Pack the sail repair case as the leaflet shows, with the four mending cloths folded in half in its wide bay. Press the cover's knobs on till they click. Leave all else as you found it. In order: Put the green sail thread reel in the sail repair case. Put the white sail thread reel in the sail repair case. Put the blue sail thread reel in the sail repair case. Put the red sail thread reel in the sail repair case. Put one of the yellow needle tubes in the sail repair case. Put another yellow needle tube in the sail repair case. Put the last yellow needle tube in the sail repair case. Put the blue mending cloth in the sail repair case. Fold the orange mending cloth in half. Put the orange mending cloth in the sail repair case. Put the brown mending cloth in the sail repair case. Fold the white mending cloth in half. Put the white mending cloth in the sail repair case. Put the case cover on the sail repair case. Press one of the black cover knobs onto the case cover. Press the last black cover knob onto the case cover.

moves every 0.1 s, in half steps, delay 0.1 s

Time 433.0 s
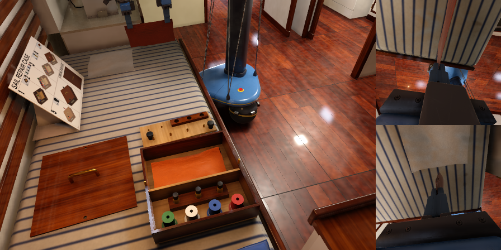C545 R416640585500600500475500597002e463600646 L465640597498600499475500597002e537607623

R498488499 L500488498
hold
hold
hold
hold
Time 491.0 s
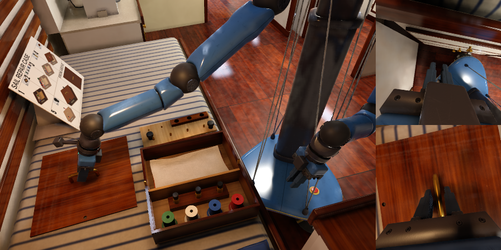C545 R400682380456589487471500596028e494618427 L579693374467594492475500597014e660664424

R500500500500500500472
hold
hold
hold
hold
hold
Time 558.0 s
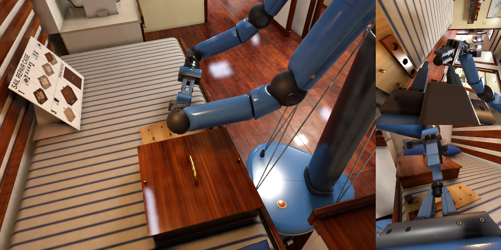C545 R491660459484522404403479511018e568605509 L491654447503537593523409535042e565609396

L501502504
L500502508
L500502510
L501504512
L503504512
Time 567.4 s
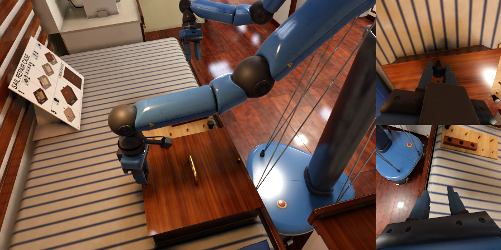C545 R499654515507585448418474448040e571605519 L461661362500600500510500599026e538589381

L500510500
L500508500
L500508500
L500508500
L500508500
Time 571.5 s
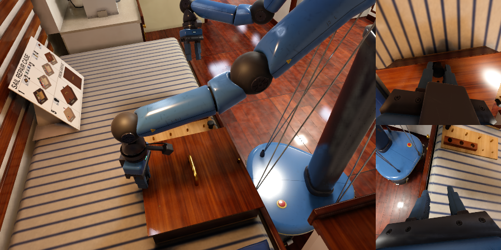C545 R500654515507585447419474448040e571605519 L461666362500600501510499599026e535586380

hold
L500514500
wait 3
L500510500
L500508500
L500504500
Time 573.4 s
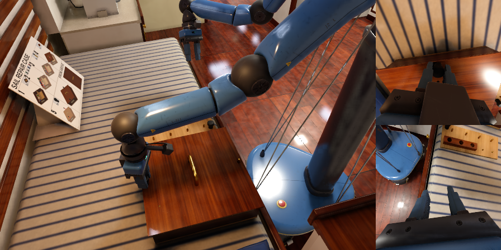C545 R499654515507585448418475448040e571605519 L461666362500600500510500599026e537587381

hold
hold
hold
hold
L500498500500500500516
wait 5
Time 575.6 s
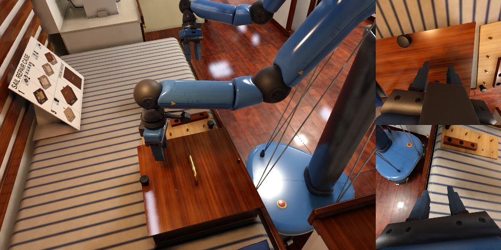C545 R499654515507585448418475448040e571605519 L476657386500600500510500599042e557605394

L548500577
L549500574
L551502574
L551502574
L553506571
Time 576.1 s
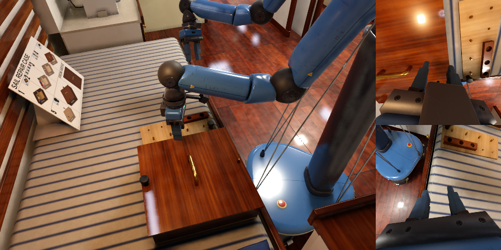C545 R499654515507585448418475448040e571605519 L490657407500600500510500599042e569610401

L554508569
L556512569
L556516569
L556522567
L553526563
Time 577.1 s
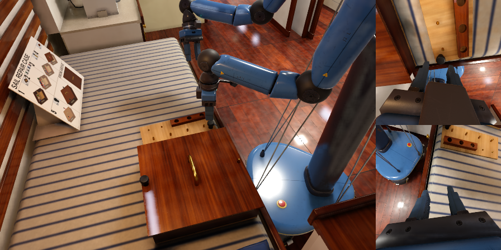C545 R499654515507585448418474448040e571605519 L515670438501600500510500599042e587615404

hold
hold
hold
L500508500
L500520500
L498532500
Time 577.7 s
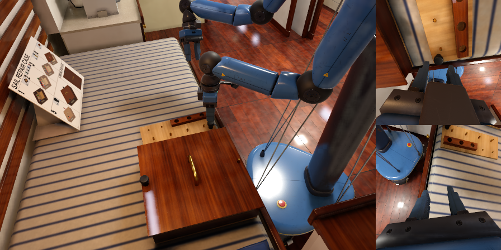C545 R499654515507585448418474448040e571605519 L515673439501600500510500599042e587615404

L498540500500502502500
L498542499
L500542498
L500532500
L500518500
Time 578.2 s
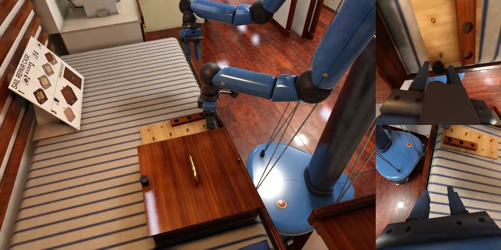C545 R499654515507585448418474448040e571605519 L515684439500600500511500599042e586615404

L498506500
L500502500
hold
hold
L500498500498500500496
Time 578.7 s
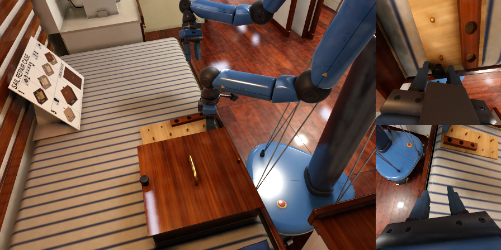C545 R499654515507585448418474448040e571605519 L515685439500600500511500599042e586615404

hold
hold
hold
hold
L500500500500500500496
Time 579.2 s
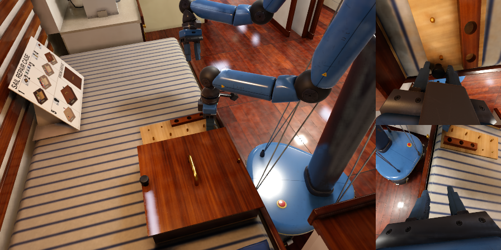C545 R499654515507585448418474448040e571605519 L515685439500600499511501599038e586615405

hold
L500500500500500500496
hold
L500498500500500500496
hold
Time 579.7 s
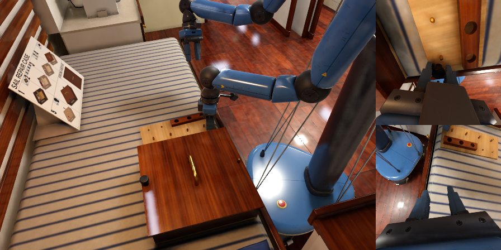C545 R499654515507585448418474448040e571605519 L515685439500600499511501599027e586615405

L500500500500500500496
hold
L500500500500500500496
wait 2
L500486500
L500470500502498501500
L502454500
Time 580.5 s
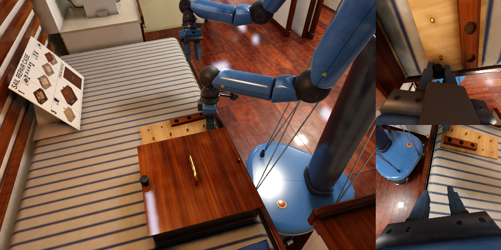C545 R499654515507585448418474448040e571605519 L514683439500600500511500599026e586615404

L503444497
L504440491
L506442484
L510446475
L515452468
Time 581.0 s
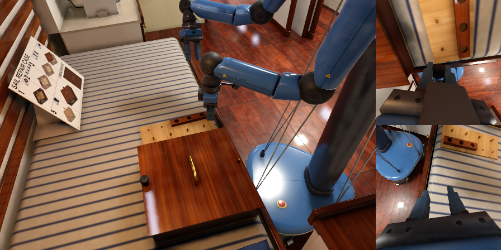C545 R499654515507585448418474448040e571605519 L516668436499600501510500599026e589615403

L519460458
L521470450
L520478446
L519484444
L519486442
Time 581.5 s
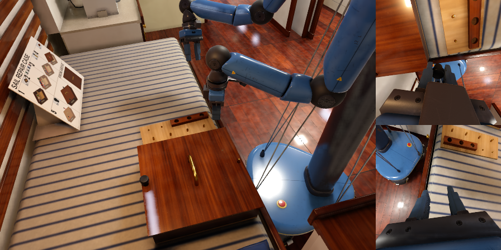C545 R499654515507585448418474448040e571605519 L521659424499600501510499599026e596616399

L519488442
L521492441
L521494441
L521494441
L521496441
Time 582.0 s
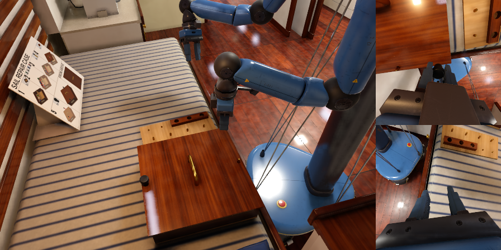C545 R499654515507585448418474448040e571605519 L526656407499600501510499599026e604616397

L519496442
L518496440
L518498440
L519498442
L518498446
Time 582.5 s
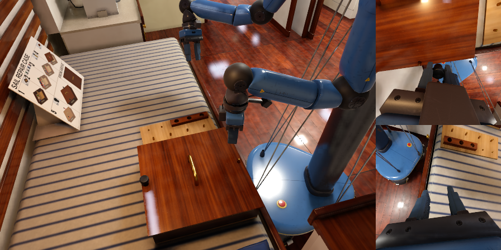C545 R499654515507585448418474448040e571605519 L531656391499600501510499599026e609616398

L515498453
L512500464
L508500475
L503500487
hold
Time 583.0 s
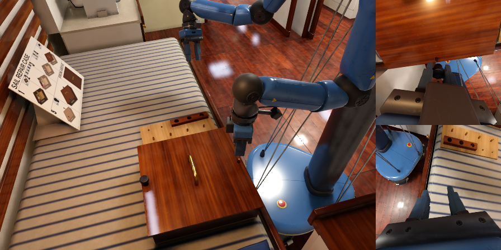C545 R499654515507585448418474448040e571605519 L534655381499600501510499599026e610616399

hold
hold
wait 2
L500504500
L502508500500500498500
L502510500
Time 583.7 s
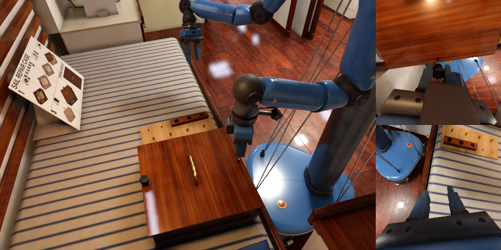C545 R499654515507585448418474448040e571605519 L534656381500600500510500599026e610616399

L500510500
L500512500
L502512500
L502510500
L500510500
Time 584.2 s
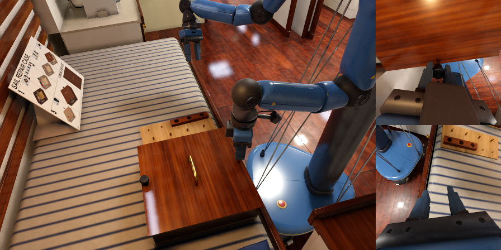C545 R499654515507585448418474448040e571605519 L535659381500600500510500599026e611616400

L500510500
L500510500
L500510500
L500510500
L502508500
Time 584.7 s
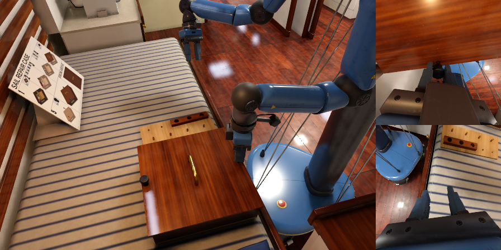C545 R499654515507585448418474448040e571605519 L534662381500600500510500599026e611616400

L502508500
L500508500
L500508500
L500508500
L500510500
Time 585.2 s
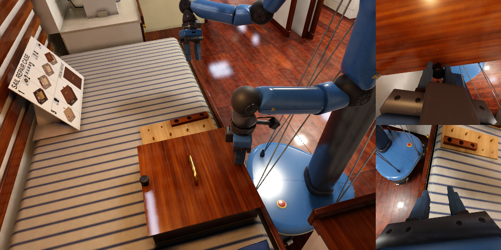C545 R499654515507585448418474448040e571605519 L534665381500600500510500599026e611616400

L500508500
L500506500
L500506500
L502506500
L500500500
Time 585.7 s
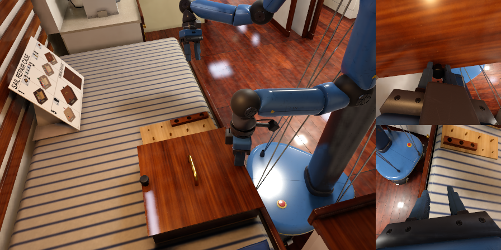C545 R499654515507585448418474448040e571605519 L534667381500600500510500599026e612615400

hold
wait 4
L502500500500500500492
L502504500
L500510500
L500516500
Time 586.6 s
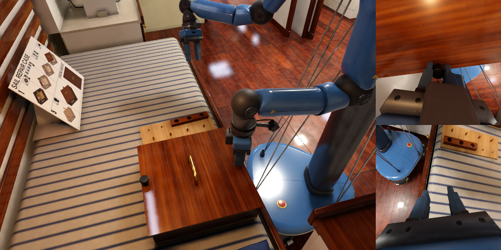C545 R499654515507585448418474448040e571605519 L534667381500600500510500599026e611615400

L502518500
hold
L502520500
hold
hold
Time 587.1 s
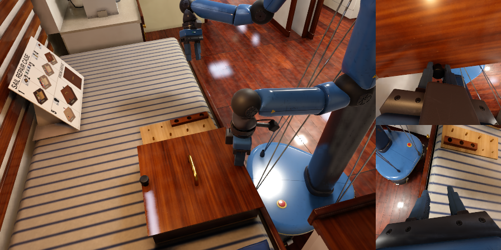C545 R500654515507585447418474448040e571605519 L534667381500600500510500599026e611615400

hold
hold
L502522500
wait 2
L502522500501500498490
L502526500
L502530500
L502530500
L502530500
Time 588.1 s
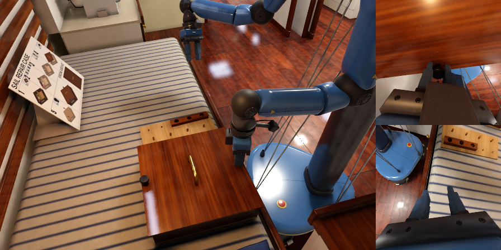C545 R500654515507585447419474448040e571605519 L534667381500600500510500599026e611616400

hold
L502532500
L502534500
hold
hold
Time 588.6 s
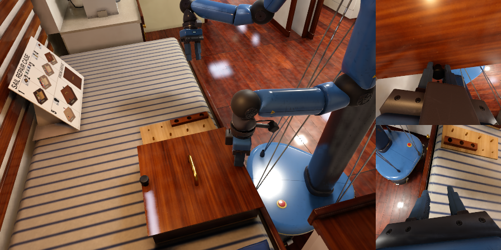C545 R500654515507585447419474448040e571605519 L534667381499600500510500599025e611616400

L502532500
L502534500
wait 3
L502528500
L502524500
L502520500
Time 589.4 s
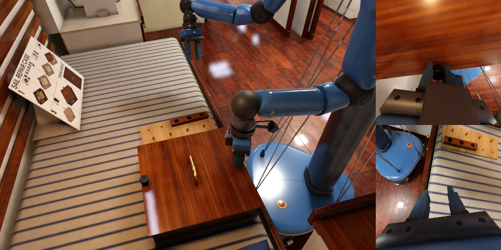C545 R500654515507585447418474448040e571605519 L534668381500600500510500599025e611616400

L502516500
L502512500
L502508500
L502506500
L502502500
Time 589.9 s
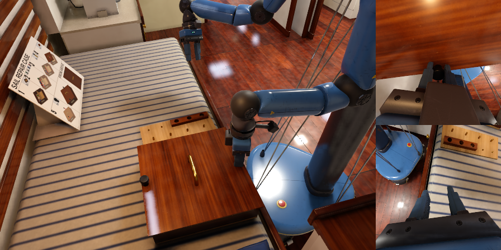C545 R499654515507585448418474448040e571605519 L534668381500600500510500599025e611616400

L502500500
hold
L502498500500500500500
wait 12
L502500500500500500521
hold
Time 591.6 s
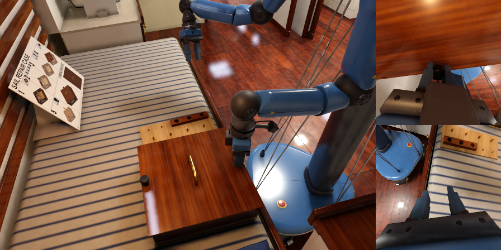C545 R499654515507585448418475448040e571605519 L534668381500600500511500599025e612615400

hold
R500498500
hold
L498498500
hold
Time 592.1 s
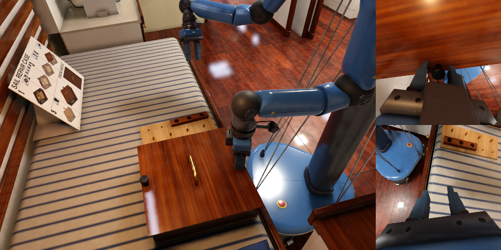C545 R499654515507585448418474448040e570605519 L534668381500600500510500599046e612616400

hold
hold
L502484500500500500503
L502464501500500500510
L499444506
L497434513500502502514
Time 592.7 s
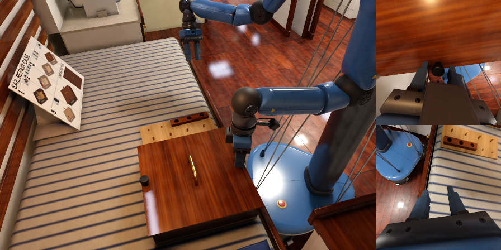C545 R499654515507585448418474448040e570605519 L535662381500600500510500599055e611616400

L493444537501508504500
L490460560501514506505
L491474570501514506500
L491482574501512506504
L492486576503510505500
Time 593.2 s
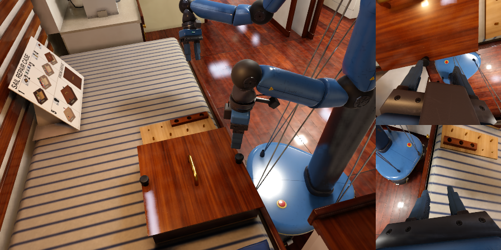C545 R499654515507585448418475448040e570605519 L532650394495600501520500598072e611616397

L492488578503510505505
L492490578503512505500
L491490579503514505504
L491490579503516505500
L492492578503518505504
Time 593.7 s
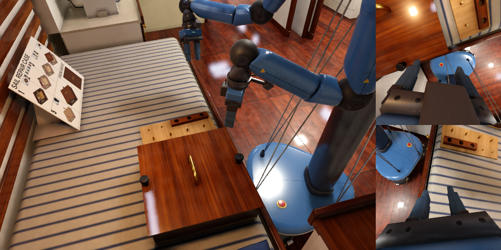C545 R499654515507585448418475448040e570605519 L530647416491599503531500595081e608616395

L494492578503520505500
L494492578503520505504
L495494573503518505500
L495498565503516505500
L497498548503512503500
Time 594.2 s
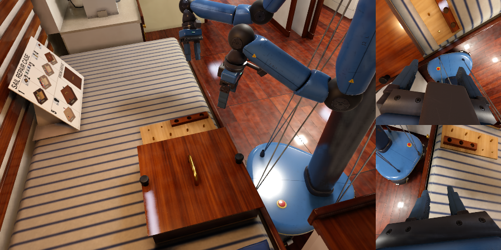C545 R499654515507585448418475448040e570605519 L529645436486599507547500588089e602616397

L499498531502508501500
L499500515
hold
hold
hold
